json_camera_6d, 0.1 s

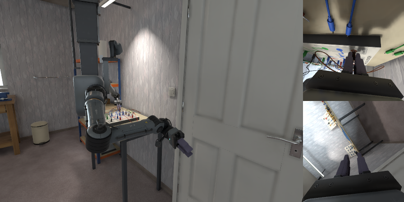R 171 231 695, 53 45 -72, 13 79 60, 25. L -403 103 1904, 29 83 -48, 90 -7 42, 11. Base. Camera 1355, 2 -98 -20
{"right": {"position": [0.171, 0.231, 0.695], "rotation": [-0.838, 0.413, -0.358, 0.134, 0.790, 0.599], "gripper": 0.025}, "left": {"position": [-0.403, 0.103, 1.904], "rotation": [-0.318, 0.558, 0.767, 0.904, -0.067, 0.423], "gripper": 0.011}, "base": [0.000, 0.000, 0.000]}

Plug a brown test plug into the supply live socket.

{"right": {"position": [0.171, 0.231, 0.695], "rotation": [-0.838, 0.413, -0.358, 0.134, 0.790, 0.598], "gripper": 0.025}, "left": {"position": [-0.405, 0.113, 1.906], "rotation": [-0.320, 0.553, 0.769, 0.903, -0.069, 0.424], "gripper": 0.000}, "base": [0.000, 0.000, 0.000]}
